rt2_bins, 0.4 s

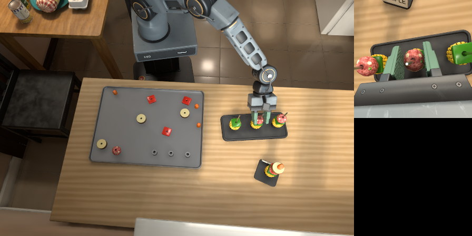R 586 385 945, 71 -5 -71, -7 -100 -1, 34. Camera 882 50 1865, -35 1 -94, 12 99 -4

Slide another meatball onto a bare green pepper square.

0 128 128 127 128 127 128 121
